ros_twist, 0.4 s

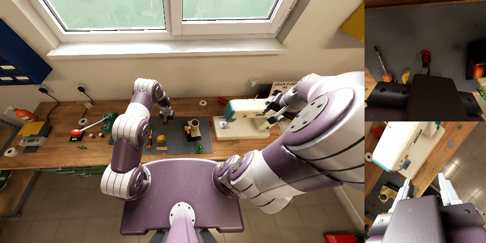R 306 -409 448, 27 -24 -93, -68 -74 -1, 56. L 494 96 92, 1 0 -100, -25 -97 0, 16. Base. Camera 11 -2 890, 52 -1 -86, -2 -100 0

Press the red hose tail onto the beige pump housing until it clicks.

right_twist: {linear: {x: -0.001, y: 0.000, z: 0.000}, angular: {x: 0.00, y: 0.00, z: 0.00}}
right_gripper: {position: 0.056}
left_twist: {linear: {x: -0.082, y: -0.162, z: 0.153}, angular: {x: 0.01, y: 0.00, z: -0.69}}
left_gripper: {position: 0.000}
cmd_vel: {linear: {x: 0.000, y: 0.000}, angular: {z: 0.000}}
